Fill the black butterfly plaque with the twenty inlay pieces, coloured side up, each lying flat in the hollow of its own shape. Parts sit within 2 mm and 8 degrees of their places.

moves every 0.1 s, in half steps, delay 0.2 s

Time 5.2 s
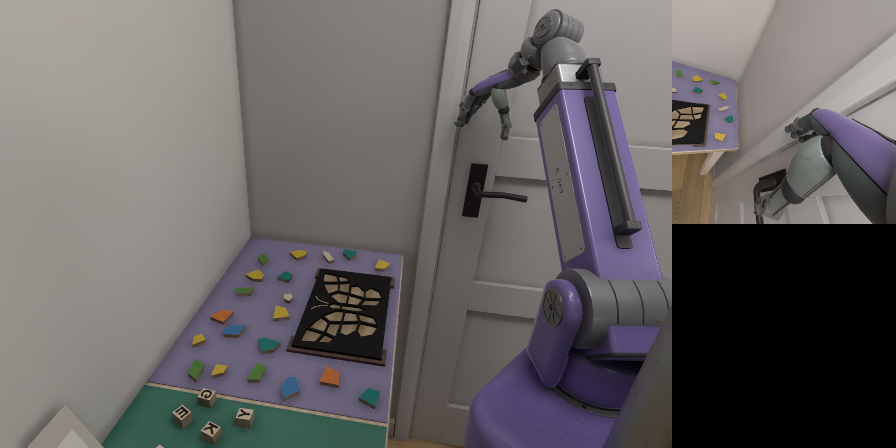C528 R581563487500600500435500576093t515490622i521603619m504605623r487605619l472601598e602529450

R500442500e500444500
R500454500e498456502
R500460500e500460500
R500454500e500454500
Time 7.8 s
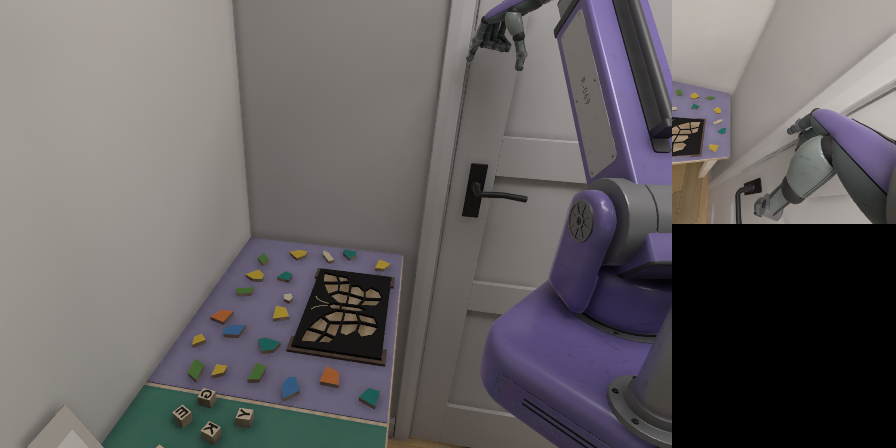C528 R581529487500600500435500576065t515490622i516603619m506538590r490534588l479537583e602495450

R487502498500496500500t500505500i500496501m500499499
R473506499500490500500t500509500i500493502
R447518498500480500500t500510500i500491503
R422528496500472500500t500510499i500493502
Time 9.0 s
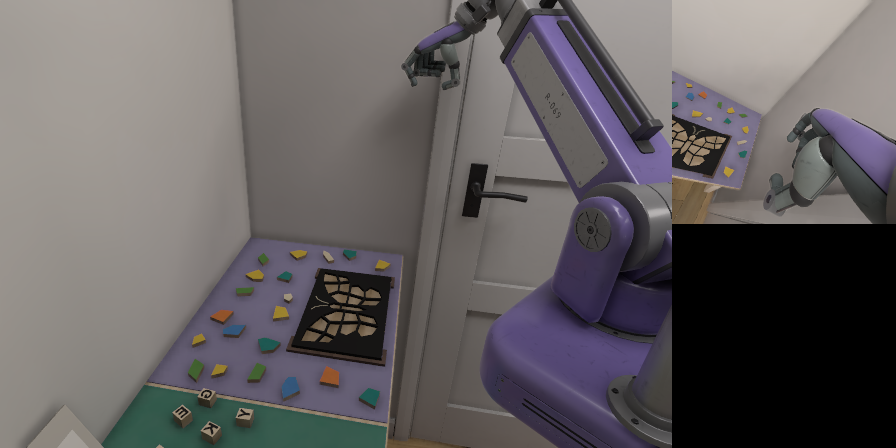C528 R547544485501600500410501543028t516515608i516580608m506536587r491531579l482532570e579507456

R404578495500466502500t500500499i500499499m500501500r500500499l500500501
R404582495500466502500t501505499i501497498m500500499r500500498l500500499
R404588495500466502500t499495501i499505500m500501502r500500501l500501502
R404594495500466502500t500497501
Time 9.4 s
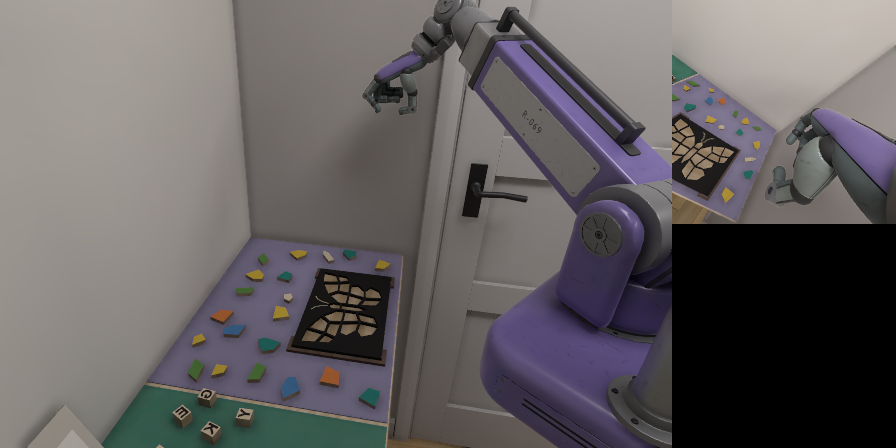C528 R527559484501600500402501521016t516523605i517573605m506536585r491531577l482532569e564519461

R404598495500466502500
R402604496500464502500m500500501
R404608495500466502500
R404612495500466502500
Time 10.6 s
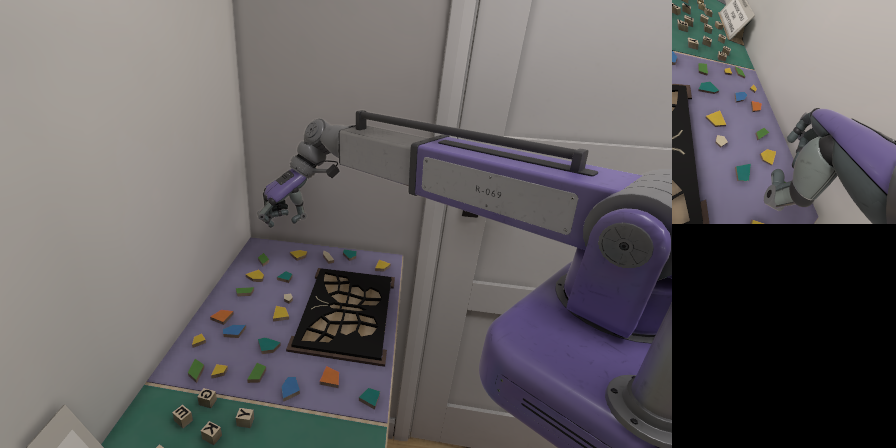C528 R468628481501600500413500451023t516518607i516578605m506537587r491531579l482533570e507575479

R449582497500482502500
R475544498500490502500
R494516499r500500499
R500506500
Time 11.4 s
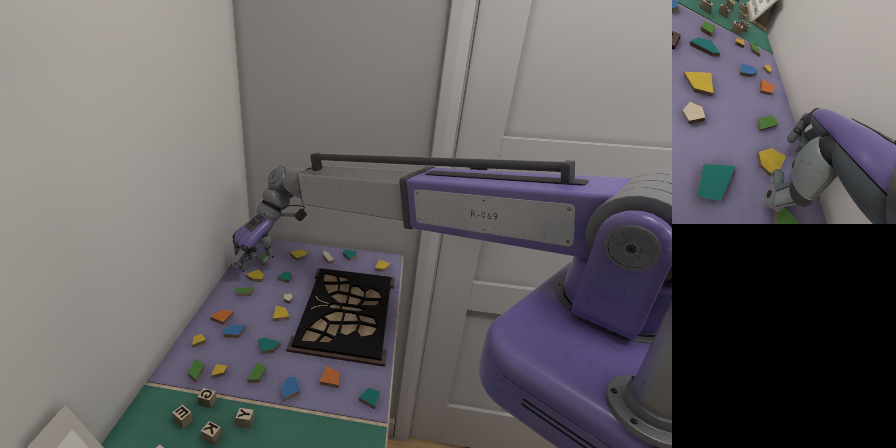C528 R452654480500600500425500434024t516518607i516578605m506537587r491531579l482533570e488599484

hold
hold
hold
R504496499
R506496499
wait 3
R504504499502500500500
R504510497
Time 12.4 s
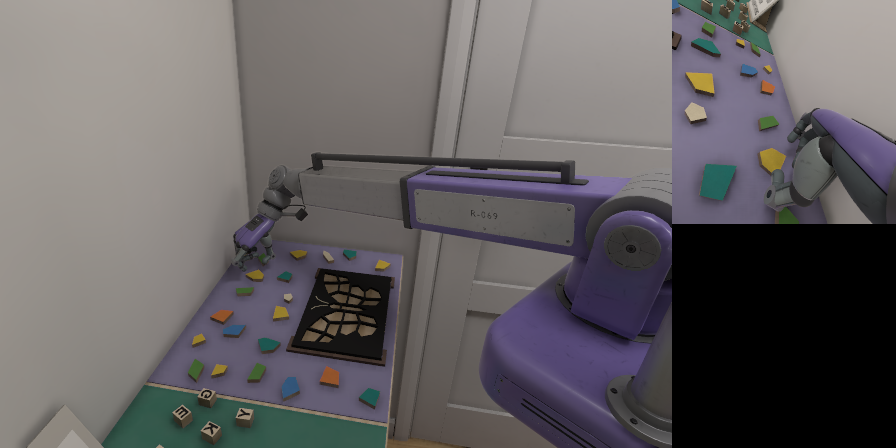C528 R452654480500600500425500434024t516518607i516578605m506537587r491531579l482533570e488598484

R506516497
R504518497
R504516499500500500500
R502512500
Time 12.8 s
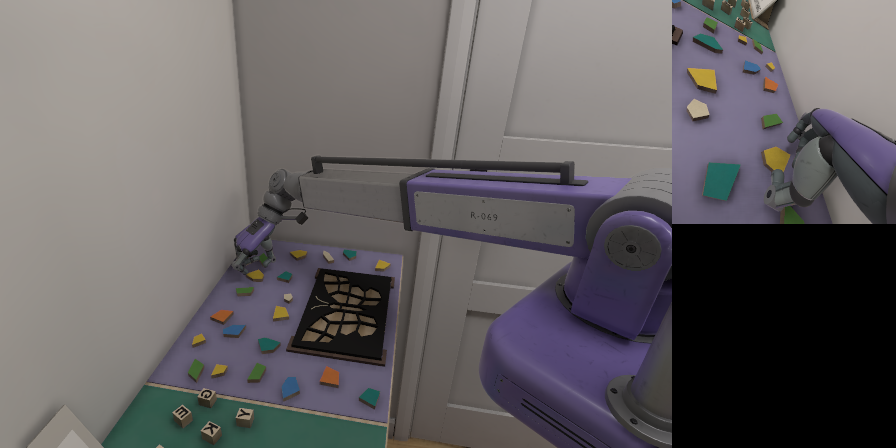C528 R453657479500600500425500434024t516518607i516578605m506537587r491531578l482533570e489600483

R502506500
hold
hold
hold
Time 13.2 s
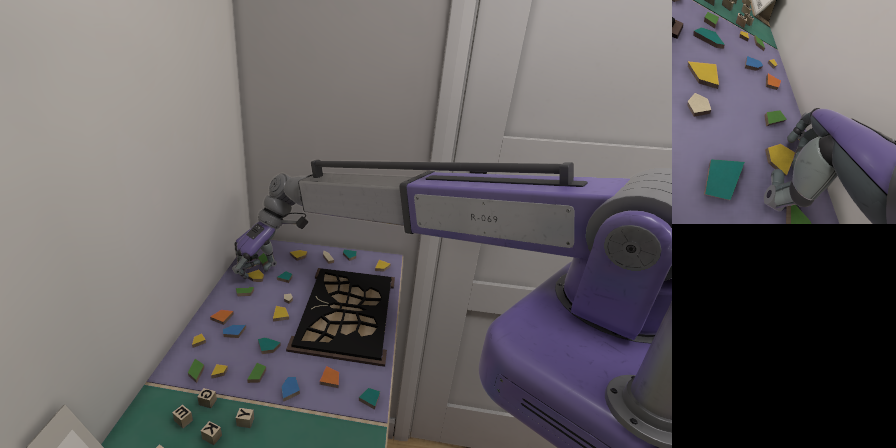C528 R453660479500600500425500434024t516518607i516578605m506537587r491531579l482533570e489603483

hold
R502500500
R502504500
R504504499
R504504499
R502504500
R502504500
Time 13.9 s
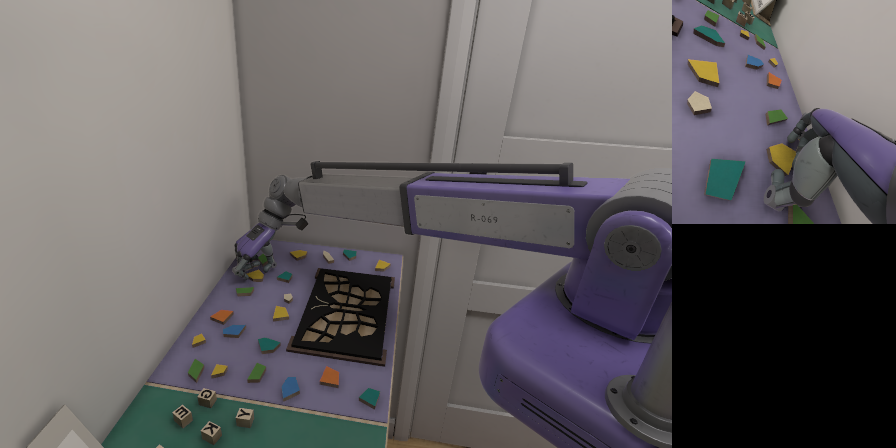C528 R453660479500600500425500434024t516518607i516578605m506537587r491531579l482533570e489604483

R502502500
R502502500
R502504500
R502504500
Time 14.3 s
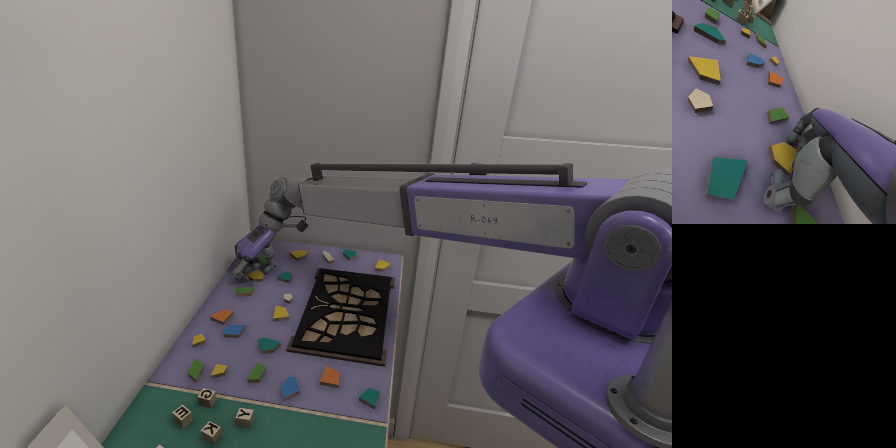C528 R453662479500600500425500434024t516518607i516578605m506537587r491531579l482533570e489605483

R502496500
hold
hold
hold
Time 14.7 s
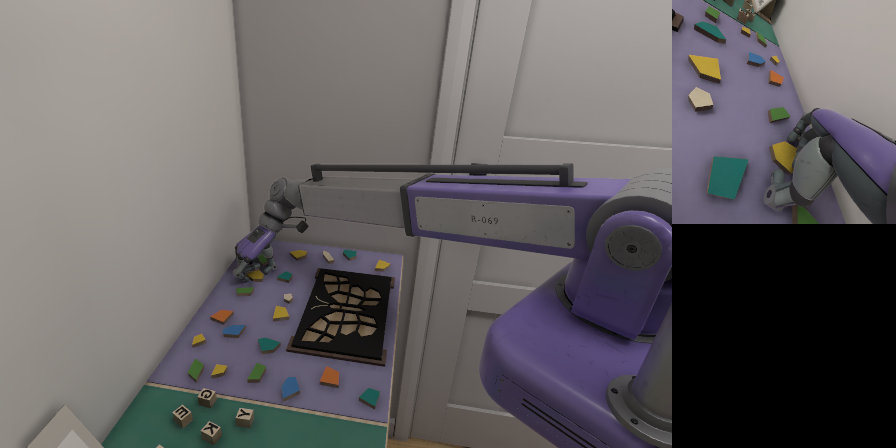C528 R453662479500600500425501434024t516518606i516578605m506537587r491531578l482533570e489605483

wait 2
R504494499
R504490499
hold
R502494500
hold
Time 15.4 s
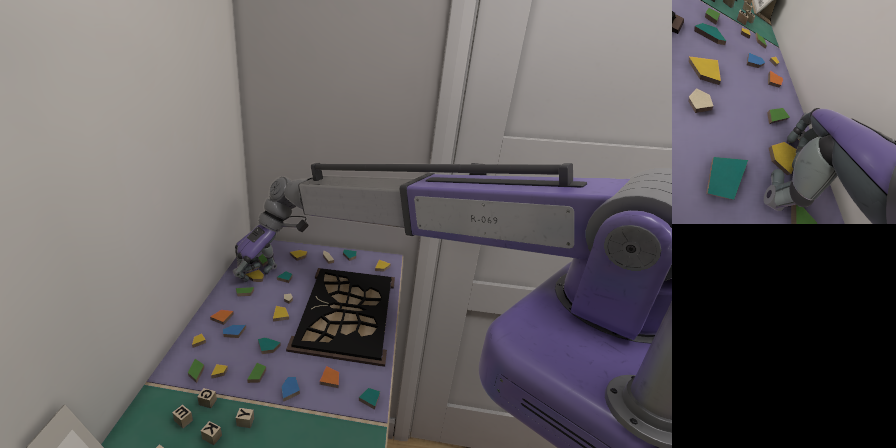C528 R453661479500600500425500434024t516518606i516578605m506537587r491531579l482533570e489604483

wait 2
Rt500503498i500496500
Rt501506498i501493500
Rt501509498i501490500
Rt501506500i501497500
Rt500502499i500497499m500499498r500500498l501500499
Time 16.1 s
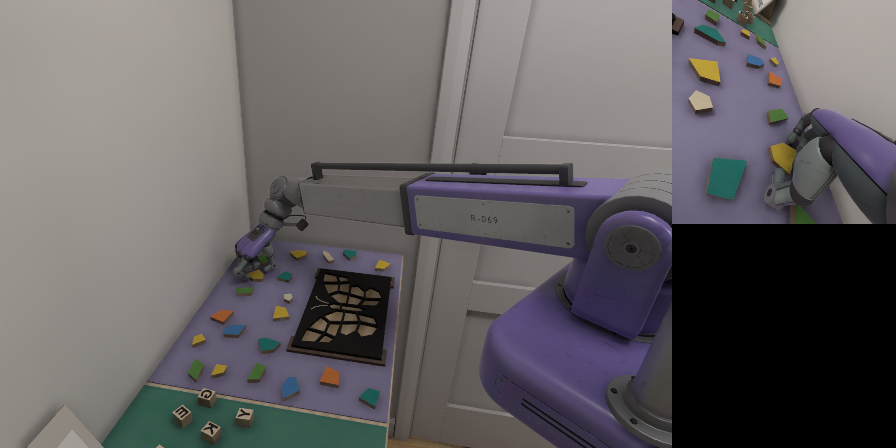C528 R453661479500600500425500434019t516521605i517575605m506536587r491531578l482533570e489604483

Rt500504498i501495498m500498496r500499496l501499496
Rm500498496l502499496
Rt501505498i501495498m500498496r500499496l502499496
Rm500498496r500499496l502500496
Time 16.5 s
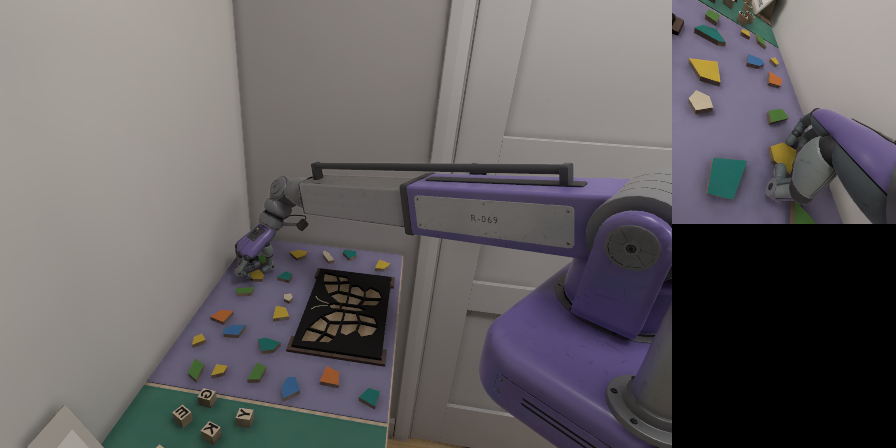C528 R453661479500600500425500434012t517526604i517570605m506536585r491531577l482532569e489604483

Rt500506498i500495498m500498496r500499496l501499496
Rm500499496r500499496l501499496
Rm500499496r500499496l500499496
R502498500i501494498m501499496r500499496
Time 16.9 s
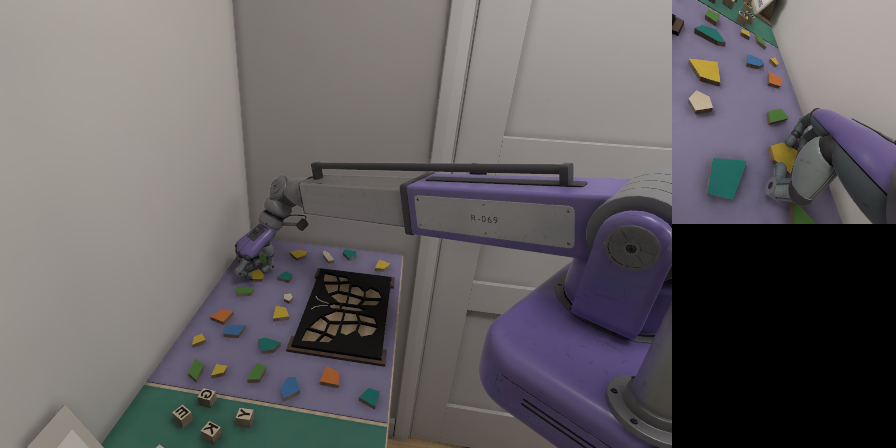C528 R453661479500600500425500434009t518526604i518568604m506533580r491530573l484531563e489604483

R502496500m501499496r500499496l500500497
R502488500m500499496r500499496
R502482500m500500497r500500496
R508480497500508500500
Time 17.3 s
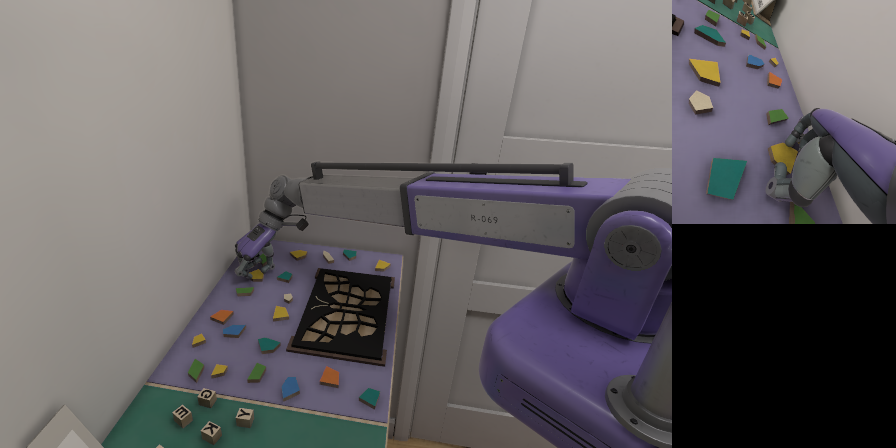C528 R453661479500600500425500434009t517526604i518568605m507532575r492528569l483530559e489604483

R515480495502520500500i501494498m500501498r500500497l501501499
R529480493502542500500
R541480488504558499500
R548482487504568499500m500500498r500501498
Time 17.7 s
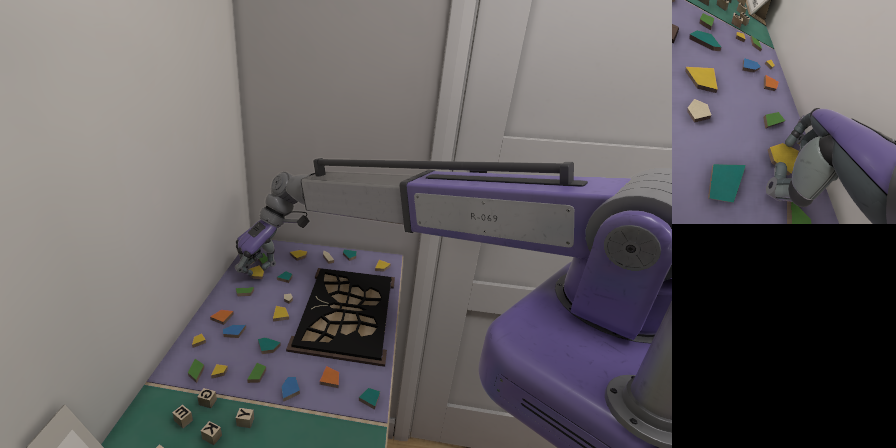C528 R454657479501600501421501439008t517527604i518568605m507532572r492528566l483531557e491601481

R550484487506572499500
R550488487506572499500
R550488485506572501500
R548490485508572501500
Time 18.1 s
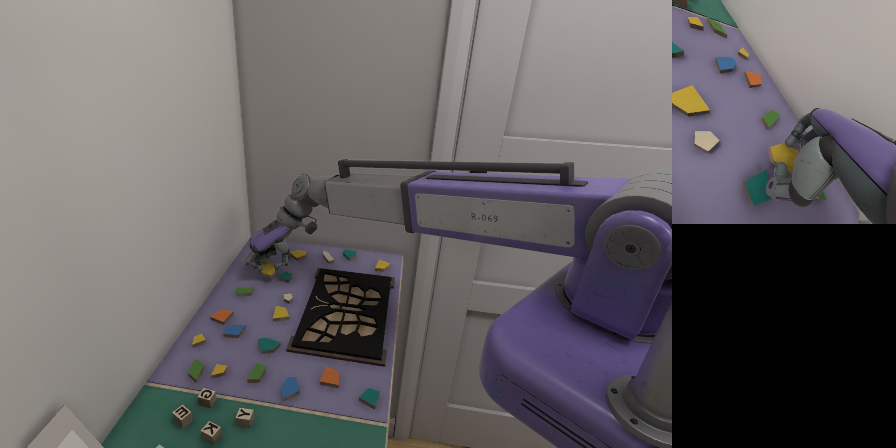C528 R462654477502600502402503479008t517527604i518569605m507532570r492529565l484531556e505597468

R548490485508572501500
R548492487508572501500
R548492487508570501500
R548494487509570502500
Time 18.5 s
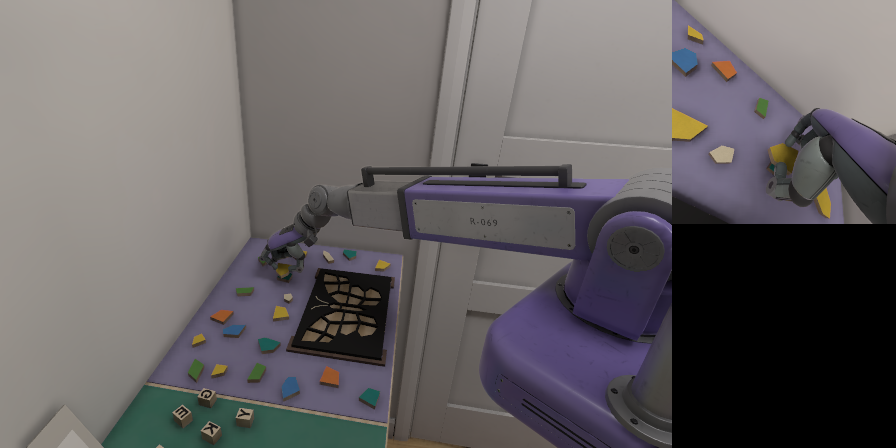C528 R472653474504600505404502529008t517527604i518569605m507532570r492529565l484531556e516595451

R548494487509572502500
R548496487509572502500
R548494487509572502500
R547494489511572502500
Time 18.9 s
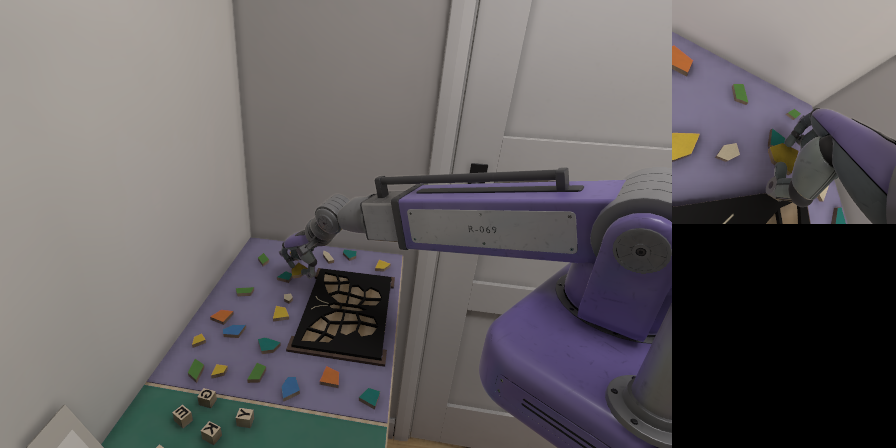C528 R482651472505600507430498571008t517527604i518569605m507532570r492529565l484531556e520594436

R547496489511572502500
R549498489511572502500
R549498489511572502500
R549496489511572504500
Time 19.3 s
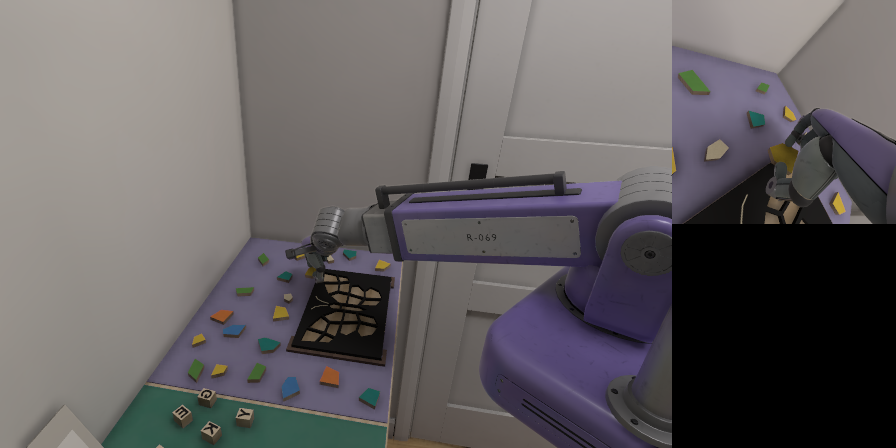C528 R491651469506599510472492596008t517527604i518569605m507532570r492529565l484531556e519595426

R549498489511574504500
R548498487509572504500
R548500487509572504500
R549500489511572506500
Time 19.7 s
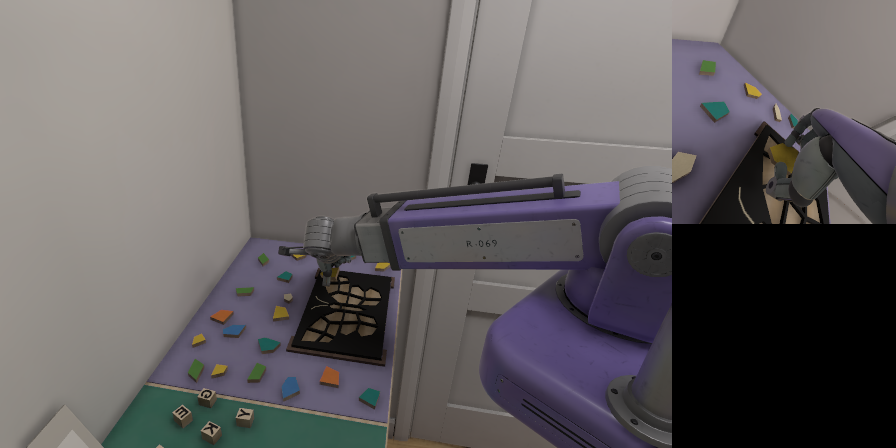C528 R501650467508599514521485597008t517527604i518569605m507532570r492529565l484531556e515596421

R549500489511572506500
R548500487509572506500
R548502487509572506500
R549504489512572508500
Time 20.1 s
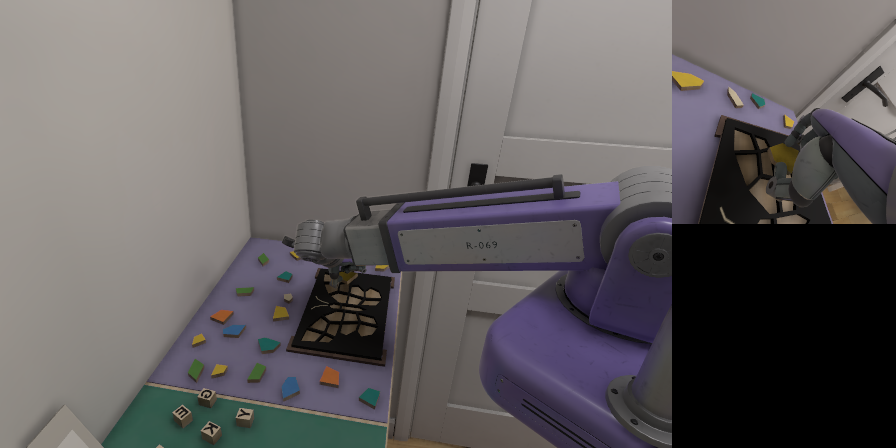C528 R510650465509598517565481573008t517527604i518569605m507532570r492529565l484531556e511598422

R549504489512570508500
R545506488510564508500
R539510491507556507500
R525512493505538505500
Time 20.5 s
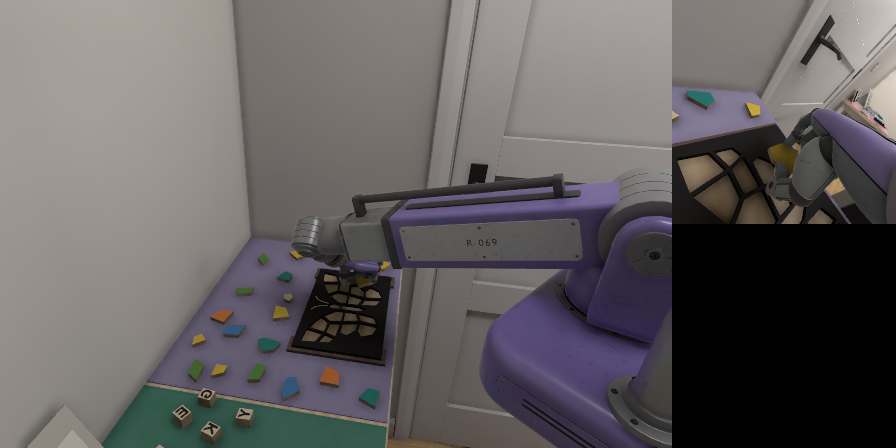C528 R520651462511597520593483532008t517527604i518569605m507532570r492529565l484531556e510599428

R514510497502520502500
R506508499500508500500
hold
R502502500
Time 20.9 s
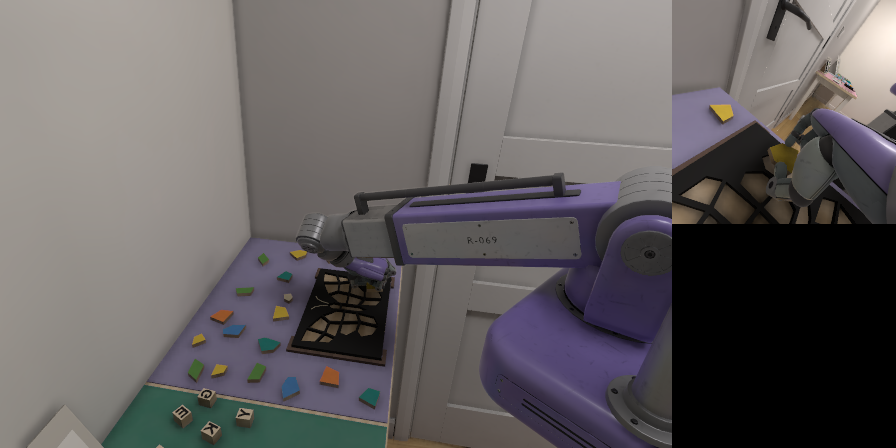C528 R525653461513597521599486504008t517527604i518569605m507532570r492529565l484531556e511601433

hold
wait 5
R500500502
hold
R502500500
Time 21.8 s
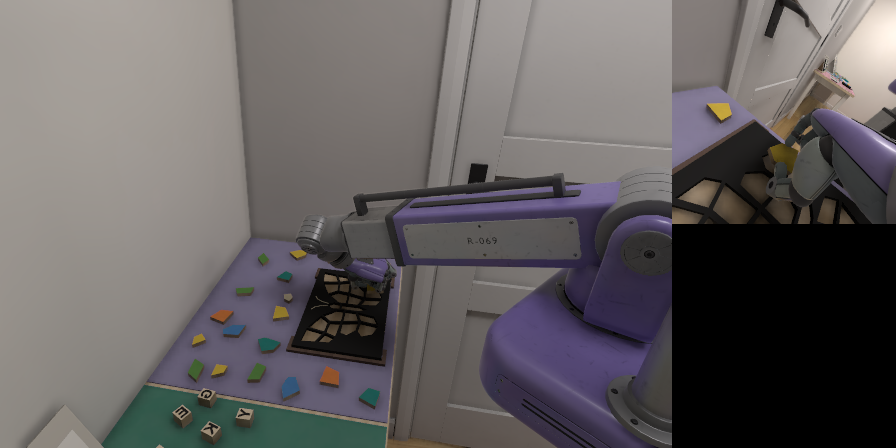C528 R525654461514597520599486503008t517527604i518569605m507532570r492529565l484531556e511602433

hold
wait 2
R502506502504502499500
R502512502508504497500
R500514502
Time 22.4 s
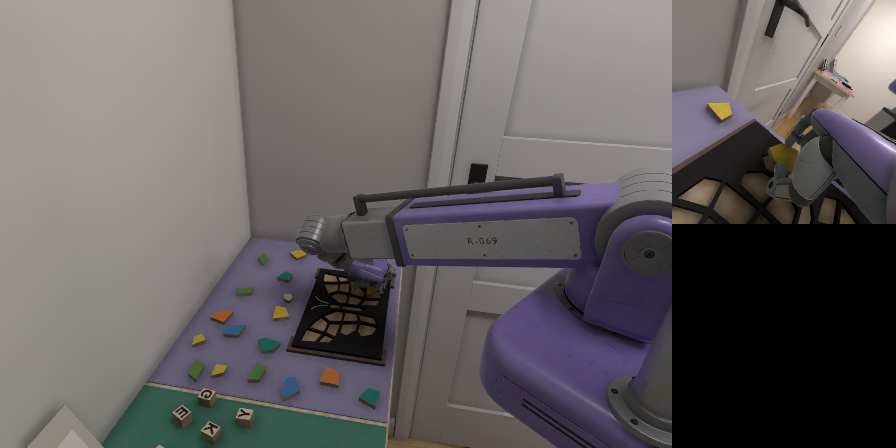C528 R525654461514597521599485503008t517527604i518569605m507532570r492529565l484531556e511602433

R500510500504502499500
R502504498
R501500496
R500500498494500501500
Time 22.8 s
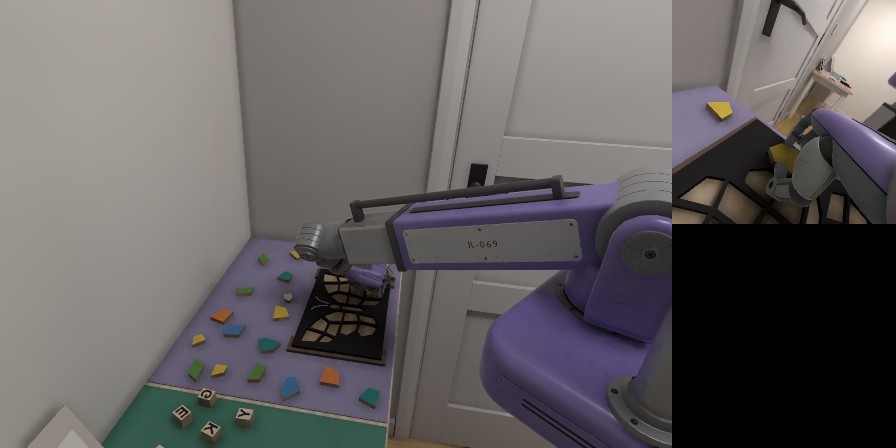C528 R525657461515596524599484500008t517527604i518569605m507532570r492529565l484531556e510605433

R498502500489500504500
R500502502487500508500
R502502502490500512500
R502500502494500509500
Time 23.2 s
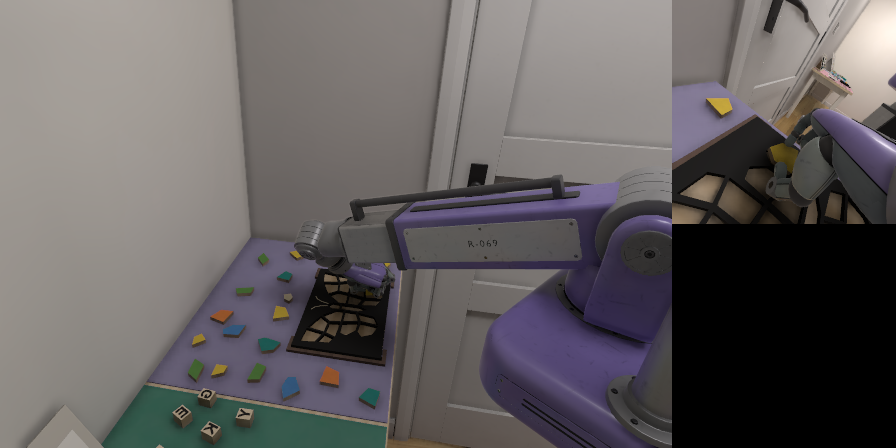C528 R525657461514597520599486501008t517527604i518569605m507532570r492529565l484531556e510605434

R502500500
hold
hold
R502500500498500502500t500502500i501496499r500500499
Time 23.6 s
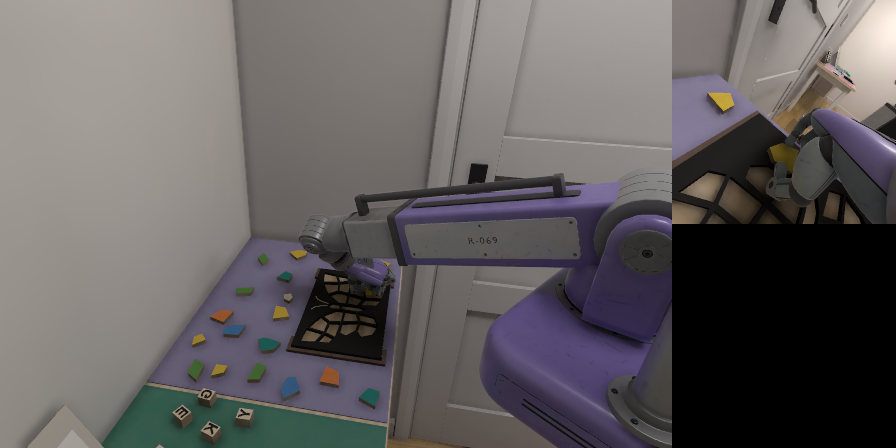C528 R525658461509598516600491502008t517527604i518569605m507532570r492529565l484531556e512603435

Rt499500500i499500500r500500499
R502498500498500502500t500499500i500501500r499500500
R502496502r499500500
R502490502t500498500i500502500r500500499
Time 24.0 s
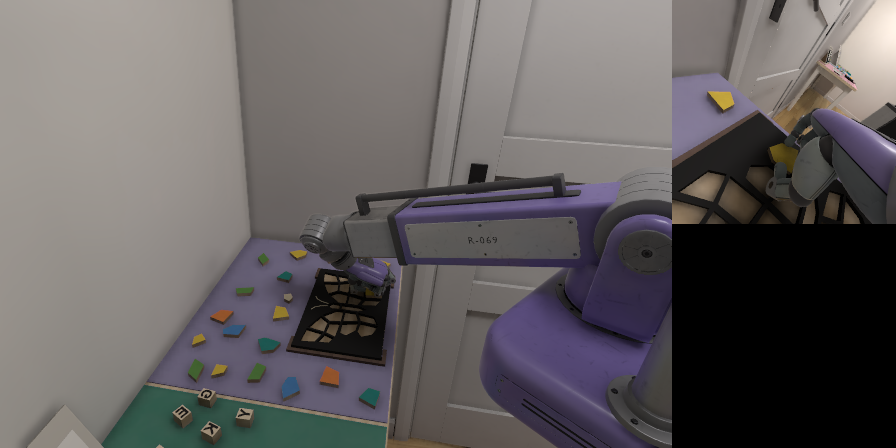C528 R525658461508599515600492502009t517527604i518569605m507532570r492529565l484531556e513603436

R502482502t499496500i499504500m500501507r500500503l499500504
R494478503498492498500t499495501i499505500m500501511r500501506l499500505
R484476511498480498500i499504500m500502511l499500510
R463478521495460497500m499503510l500500506
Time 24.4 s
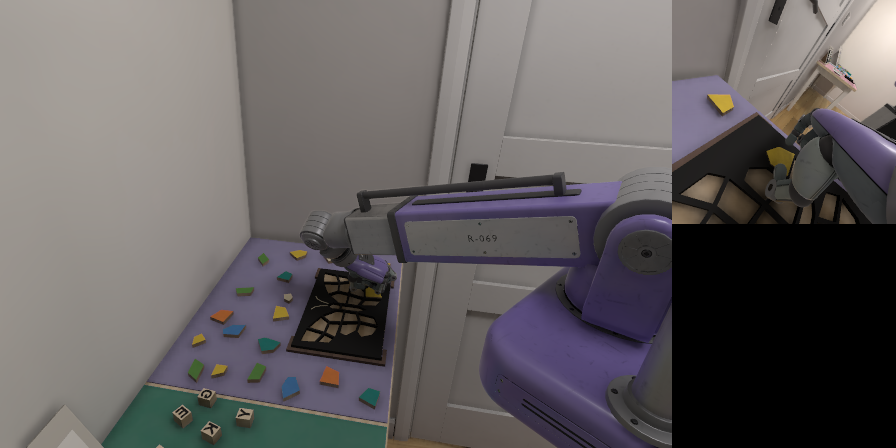C528 R524655461508599514600492503015t516523604i517573605m507533575r492529568l483531559e513600436

R447482532493444495500m499503507r500502507l500501509
R437488536491432494500l500501506
R434490539493430493500r500501503l500501505
R434492539493428495500r500500501
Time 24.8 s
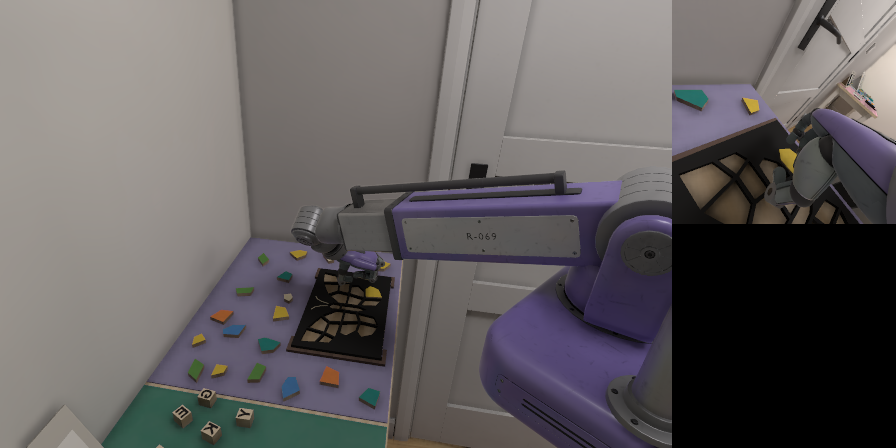C528 R516652466507599512594490532019t516521605i517575605m506535585r492530575l482531567e509598434

R434494539493428495500m500500501l500501502
R436496536493428495500
R436498536493428497500
R434500539494428499500
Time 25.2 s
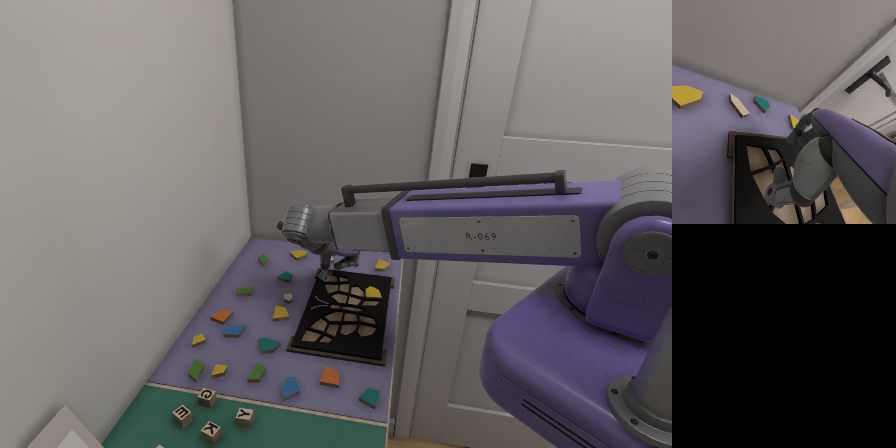C528 R503651473506599509567489573019t516521605i517575605m506536586r492531578l482532570e505597433

R436500538494428499500
R436502538494430499500
R436502538494430499500
R436504538494428501500
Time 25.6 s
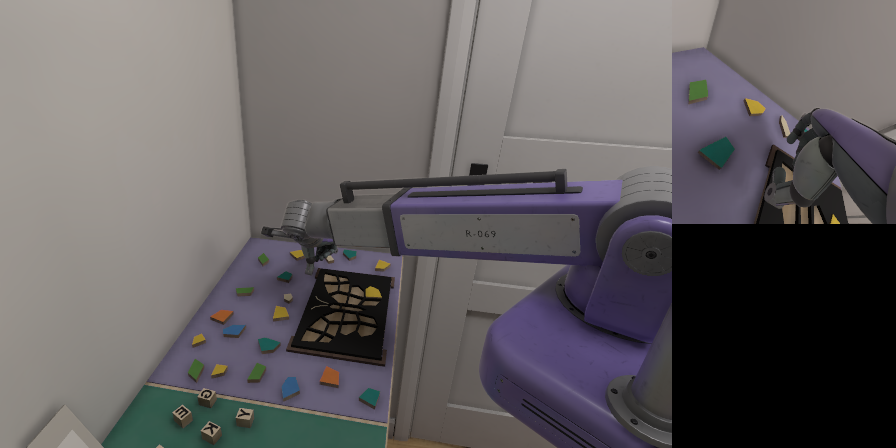C528 R489651480505600507523492597019t516521605i517575605m506536587r492531578l482532570e504596435

R436504538494428503500
R436506540494428503500
R434506539494428503500
R434508539494428503500
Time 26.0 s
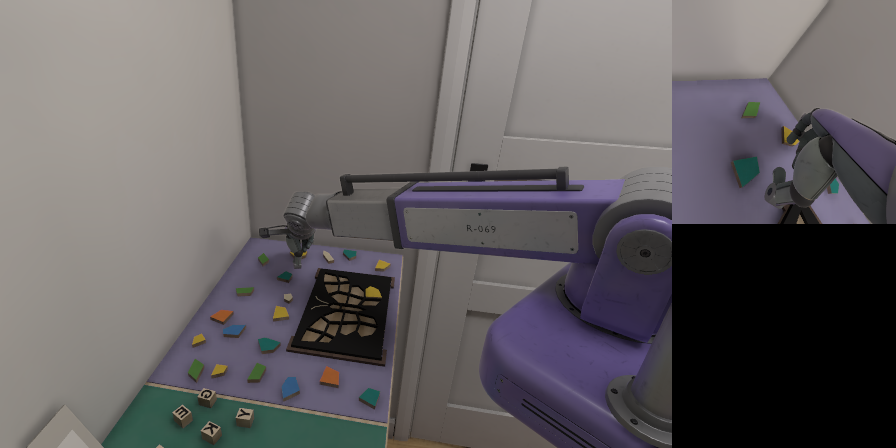C528 R475652488503600504474497597019t516521605i517575605m506536587r492531578l482532570e504596444

R436512540494428503500
R442516537497434505500
R449518532497444505500
R465516521497462505500
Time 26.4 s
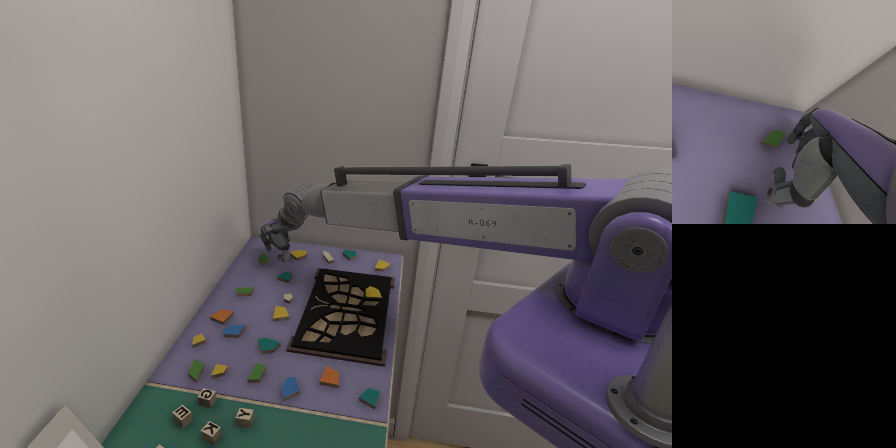C528 R462655495502600501431501573019t516521605i517575605m506536587r492531578l482532570e501597458

R482516511498478502500
R495514505
R500510502498498502500
R504506499
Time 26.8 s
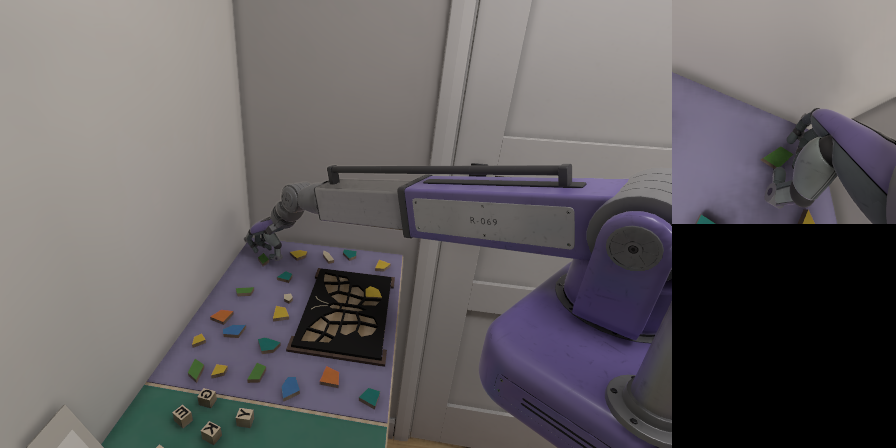C528 R455659499501600501416501554019t516521605i517575605m506536587r492531578l482532570e498601470

hold
R502500500
hold
R502498500
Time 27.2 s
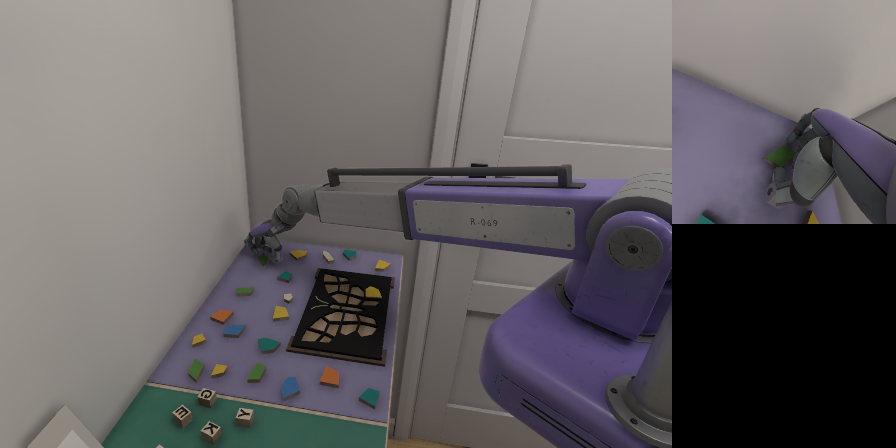C528 R455660499500600500416500554019t516521605i517575605m506536587r492531578l482532570e498603470

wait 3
R502502500t500501499i500498500
R502504500t501505499i501495500
Rt501508499i501492500
R502500498i500495500
Rt501502500i501495500
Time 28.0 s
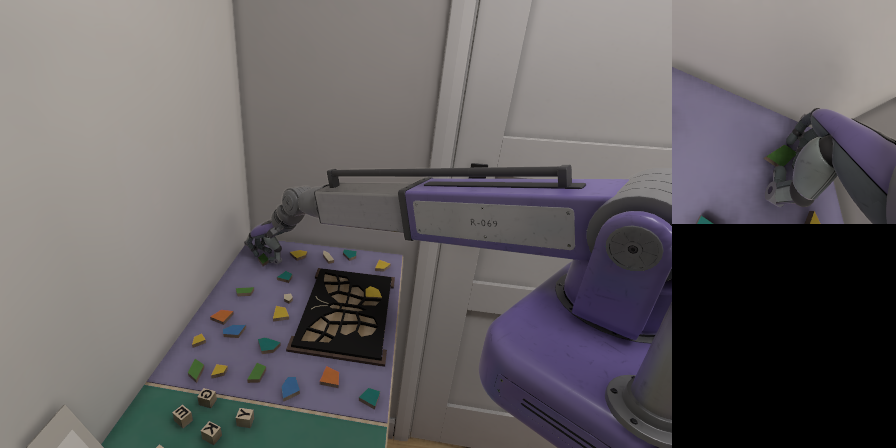C528 R455661499500600500416500554015t517523604i517572605m506536587r492531578l482532570e498603470

Rt500497500i500499499
Rt500499499i501496498m500500498r500500498l501500499
Rt500503498i501494497m500498496r500499496l501499496
R502496500t500502499i500497499m500498496
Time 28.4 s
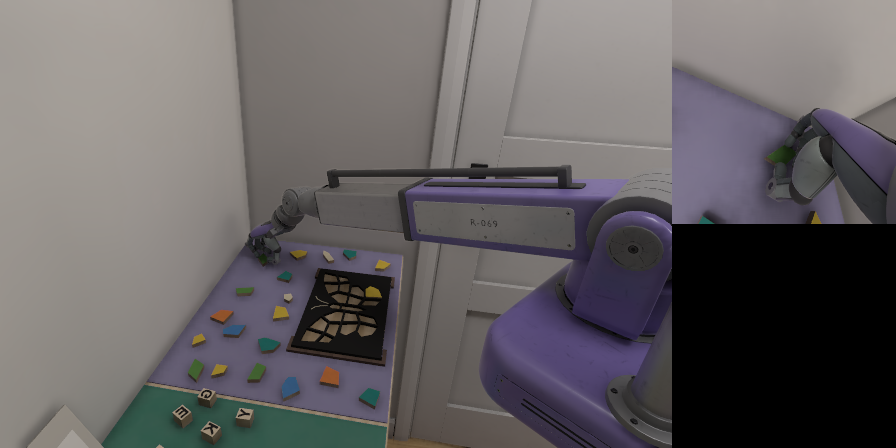C528 R455661498500600500416500554011t517525604i518568605m506536587r492531578l482532570e498603470

R502494500t500504499i500496499m500498496r500499496l501499496
R502488502t500504499i500495499m500498496r500499496l501499496
R504482499t500505498i501494498m500499496r500499496
R511478492500508500500t500505498i501493497m501499496r500499496l501500496
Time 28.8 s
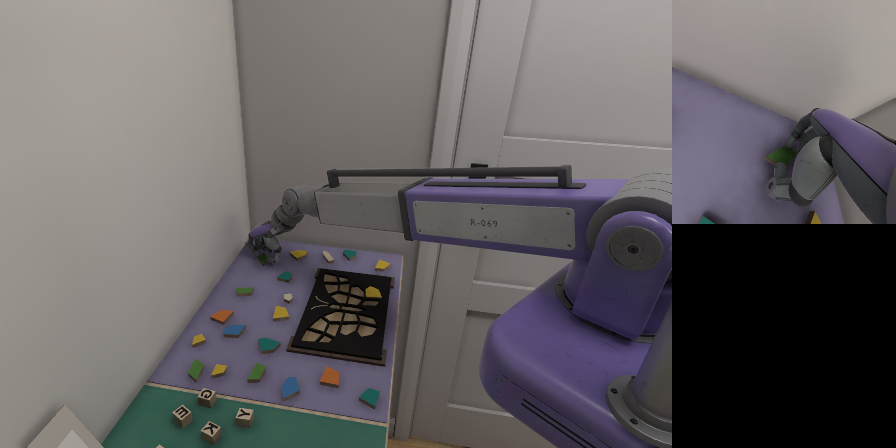C528 R455661498500600500416500554008t517527604i518566604m506534582r492530574l483531566e498603470

R521476480500522500500i501492497m501499496r500499496l501500496
R540474462502542498500m500499496r500499496l501500496
R559476444501560496500m500499496r500499496l501500497
R569478434501572496500m500500496r500499496l500500497
